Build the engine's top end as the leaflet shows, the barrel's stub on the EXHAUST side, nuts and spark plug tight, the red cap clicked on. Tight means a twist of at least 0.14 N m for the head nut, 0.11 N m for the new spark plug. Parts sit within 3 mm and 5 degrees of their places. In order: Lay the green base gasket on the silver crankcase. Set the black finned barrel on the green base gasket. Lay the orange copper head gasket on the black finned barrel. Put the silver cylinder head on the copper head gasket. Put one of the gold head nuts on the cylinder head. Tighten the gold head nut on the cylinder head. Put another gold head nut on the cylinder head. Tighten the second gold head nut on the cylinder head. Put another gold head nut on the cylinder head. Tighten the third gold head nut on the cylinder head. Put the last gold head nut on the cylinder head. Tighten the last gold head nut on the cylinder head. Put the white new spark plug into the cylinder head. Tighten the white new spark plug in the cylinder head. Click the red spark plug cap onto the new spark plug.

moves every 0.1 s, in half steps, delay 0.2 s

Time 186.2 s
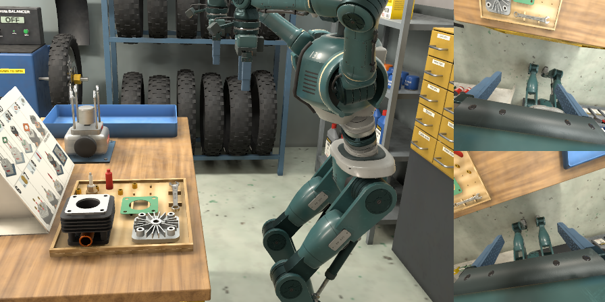C521 R492570628500600500495500600110e520528696 L513572553501600500495500600110e570517505

hold
R500496500 L500496500
R500484500e500484500 L500484500e500484500
R500466500e500466500 L500466500e500466500
R500454500e500456500 L500454500e500456500
R500450500e501454498 L500450500e502456501
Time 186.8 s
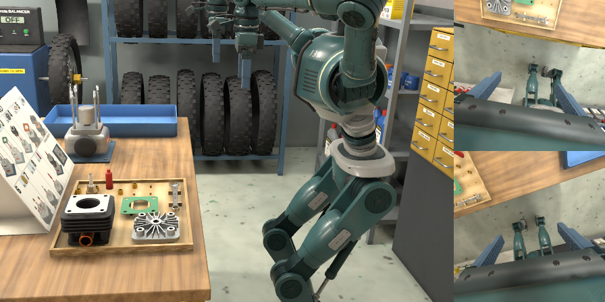C521 R492567628500600500495500600110e520527696 L513569553501600500495500600110e570515505

R500452500e501456498 L500452500e502456501
R500456500e500458500 L500456500e500458500
R500460500e500460500 L500458500e500458500
R500460500e500460500 L500460500e500460500
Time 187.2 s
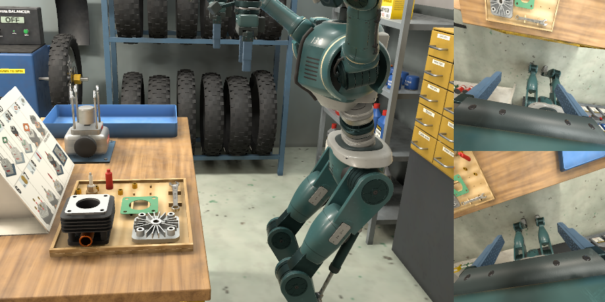C521 R492558628500600500495500600110e520517696 L513560553500600500495500600110e570506505

R500462500e500460500 L500462500e500460500
R500466500e499462502 L500468500e498462499
R500480500e498470503 L500480500e498468496
hold
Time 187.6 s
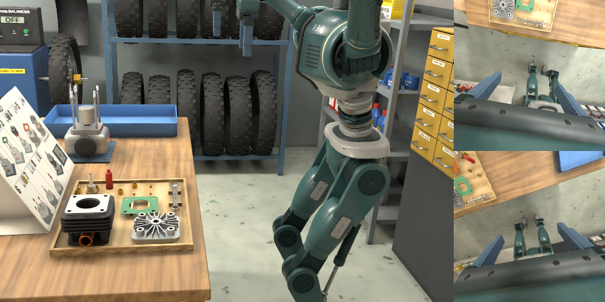C521 R492548628500600500495500600110e520508696 L513550553500600500495500600110e570497505

hold
hold
hold
hold
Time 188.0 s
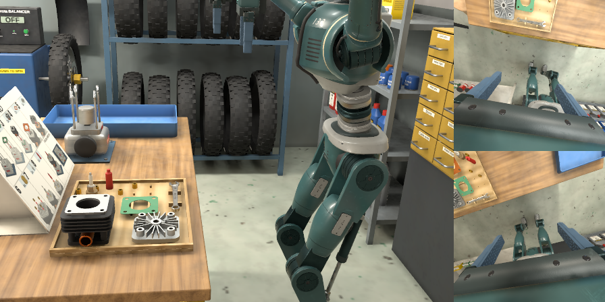C521 R492547628500600500495500600110e519505696 L513549553501600500495500600110e570493504

B501500502
B503501508
B506502517
B509503527
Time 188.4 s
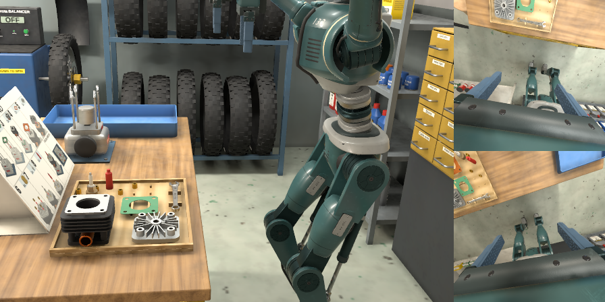C521 R492546628500600500494500600110e519505696 L513548553501600500494500600110e570493504

B512504537
B515504546
B517505553
B519507560
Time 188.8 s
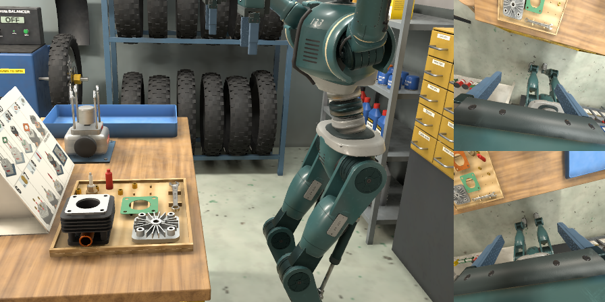C521 R487546616500600500485500599110e510505689 L515548544500600500485500599110e575493501

B522508566
B524508572
B524508576
B525509579
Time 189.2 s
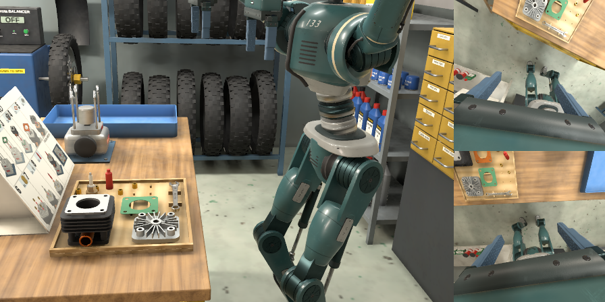C521 R480546592500600500467500594110e490505669 L522548526500600500467500594110e588493496

B526509580
B526509580
B526509579
B525509577
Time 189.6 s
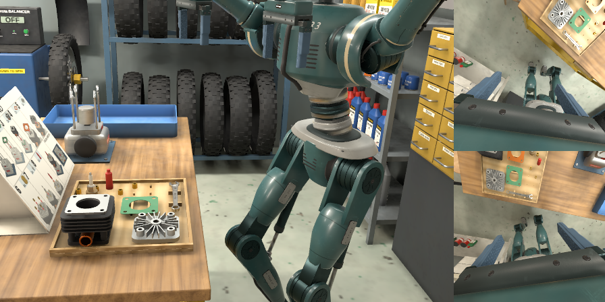C521 R478546564500600500448500585110e470505637 L533548508500600500448500585110e606493493

B524509575
B523508570
B521507564
B519506558
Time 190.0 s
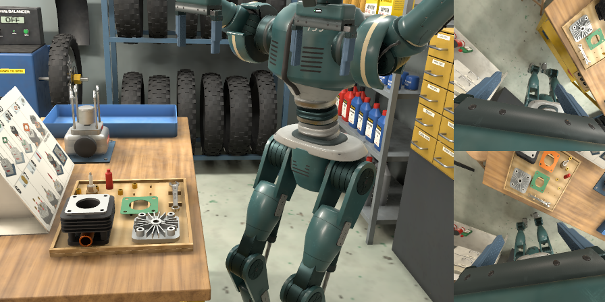C521 R484547529500600500427500569110e458505602 L551549490500600500427500569110e624493493

B516506551
B514505543
B511503533
B508502524
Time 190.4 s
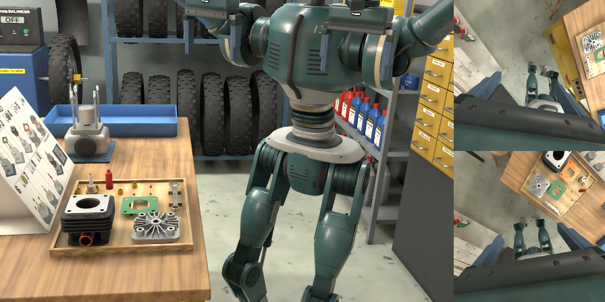C521 R493547508500600500417500556110e455505574 L566549481500600501417500555110e637493497

B505501515
hold
hold
hold
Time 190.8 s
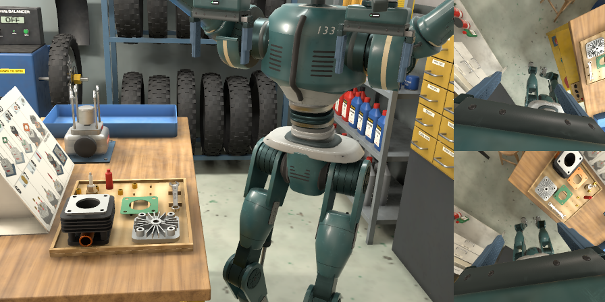C521 R497547501500600500413500550110e455505562 L571549478500600501413500550110e643493499

hold
hold
R499504502500502500500
R488520506500516500500
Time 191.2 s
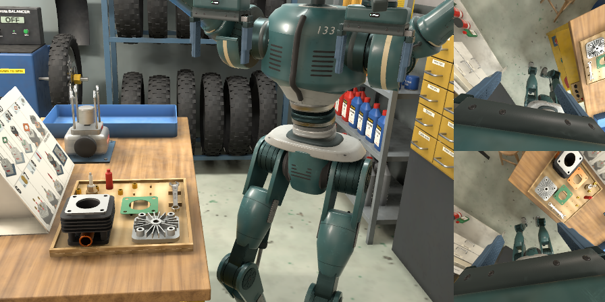C521 R497546501500600500414500550110e455505562 L571548478500600500413500550110e643493499

R478540511500534500500
R465564519500552500500
R456584525500566500500
R449594528500574500500e462526540
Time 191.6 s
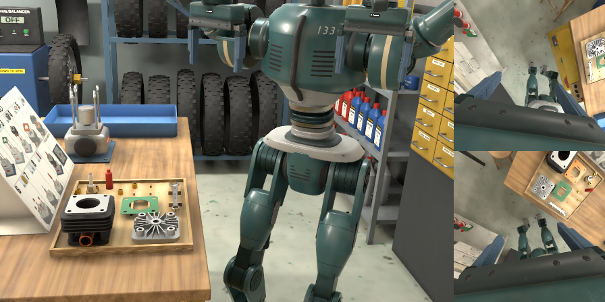C521 R494553503500600499424500565110e452506563 L571548478500600500413500550110e643493499

R448598529500578500500e464526541
R447598531500580500500e467530540
R447600531500580500500e469534537
R448598529500580500500e471536534
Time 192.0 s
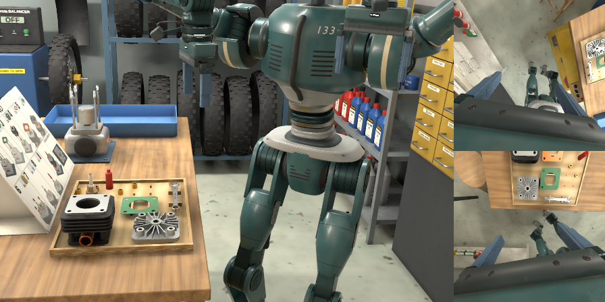C521 R483573509500600500470500595110e444512571 L571548478500600500413500550110e643493499

R448598529500580500500e474536530
R448598529500580500500e477536530
R446598528500580500500
R446598528500580500500e475556532
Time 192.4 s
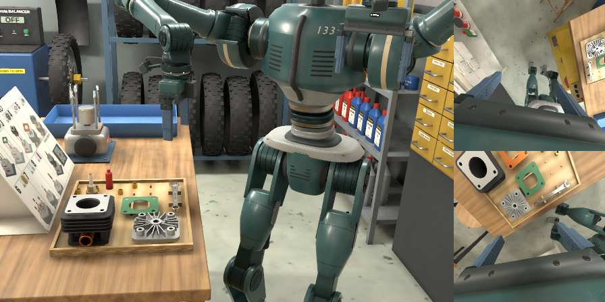C521 R471595516500600500530500596110e438520579 L571548478500600500413500550110e643493499

R448598529500580500497e477568530
R448598529500580500500e480572532
R449596528500576500500
R457580523499564502500
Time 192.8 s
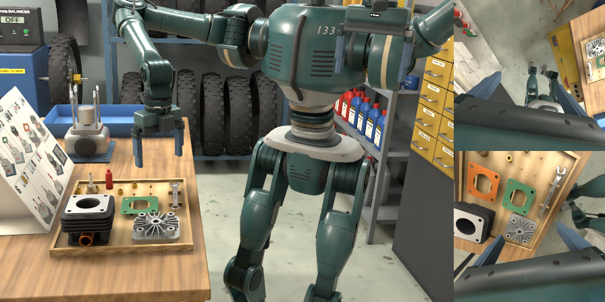C521 R459617522500600500579500562107e433531585 L571548478500600500413500550110e643493499

R469562517499550502500
R478542511500536500500e496532512
R485526507500522500500e498528510
R492514504500512500500
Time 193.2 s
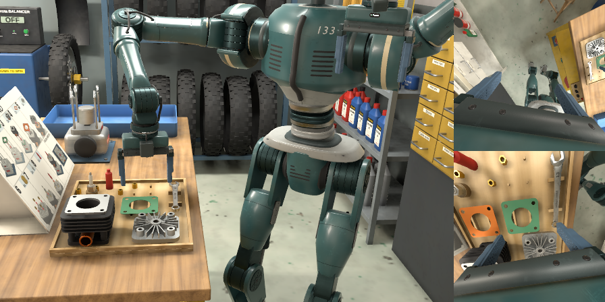C521 R451632527500600500597500525107e431542590 L571548478500600500413500550110e643493499

R496506502
R498502499499502502500
hold
hold
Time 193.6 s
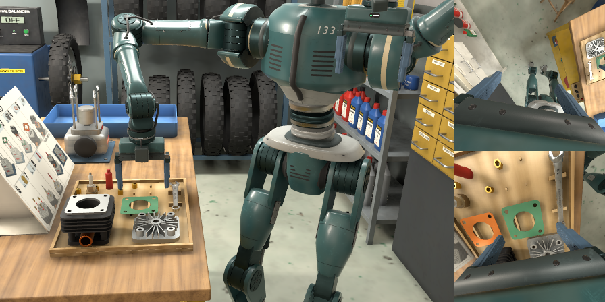C521 R449636528500600500599500513107e431545591 L571548478500600500413500550110e643493499

hold
hold
R488518506
R479536509
R484552508503500500500
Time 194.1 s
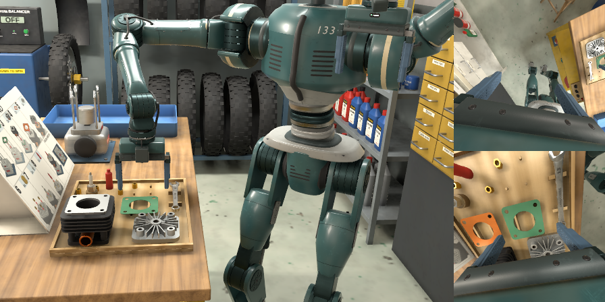C521 R449636528499600499599501513107e431546591 L571548478500600500413500550110e643493499

R493554503
R500546500
R500530500
R500518500
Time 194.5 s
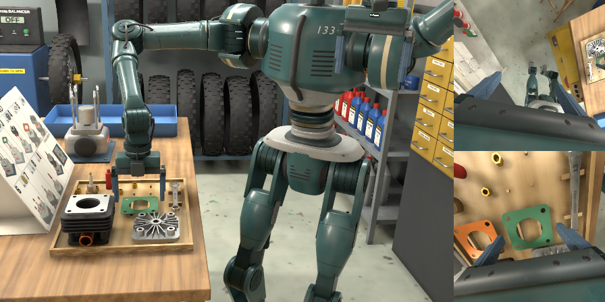C521 R446648530500600501599500513107e431550589 L571548478500600500413500550110e643493499

R500508500
R500504500
R500502500500502500487
hold
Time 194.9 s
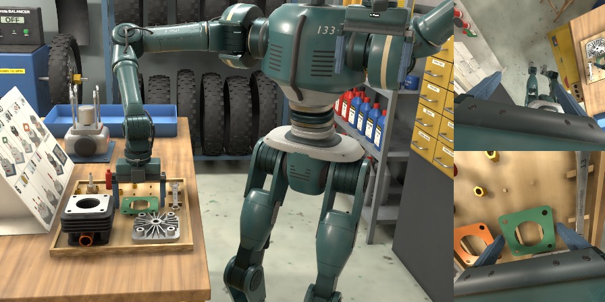C521 R446651529500600501599500513107e431552588 L571548478500600500413500550110e643493499

hold
hold
R500500500500498500497
hold
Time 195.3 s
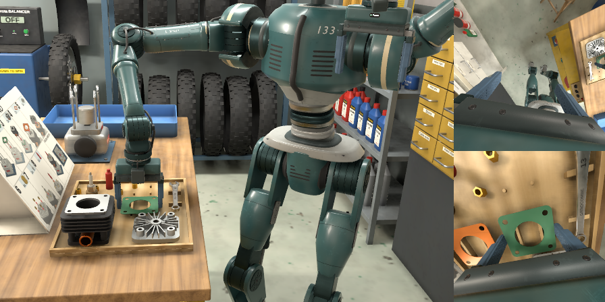C521 R446651529500600501599500512096e431552588 L571548478500600500413500550110e643493499

hold
hold
R500474500
R500448500500502500500
R497422505500504500500
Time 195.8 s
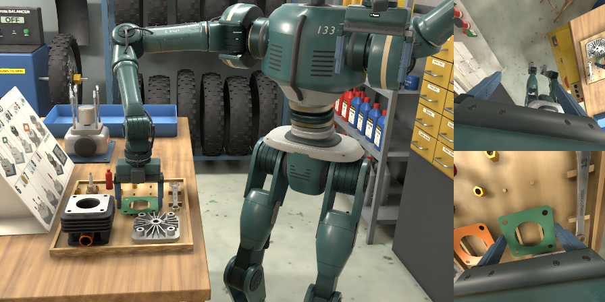C521 R446651529500600501599500513095e431552588 L571548478500600500413500550110e643493499

R491410516500506500500e495460545 Le502500501
R480408535500514500500e497462571
R470416557500524500500e502476587
R457430575500534500500
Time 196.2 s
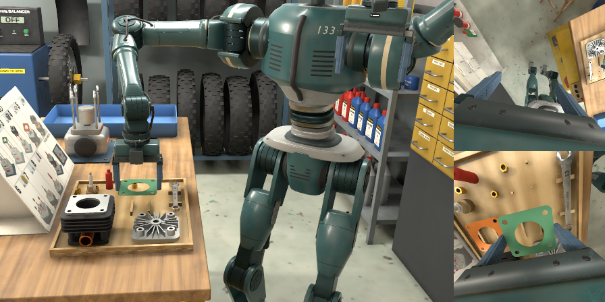C521 R445636531499600500599501510095e430546595 L571549478500600501413500550110e643493499

R451442588501540498500
R448448595501542498500
R447450597502542501500
R445452596502542501500
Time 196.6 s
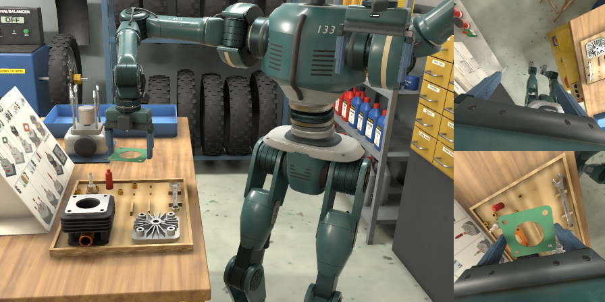C521 R437620546500600500599500487095e432543618 L571549478500600501413500550110e643492499

R445452596500544500500e548538588
R444450597501544498500e549542576
R444450597503542500500
R445452596502542501500
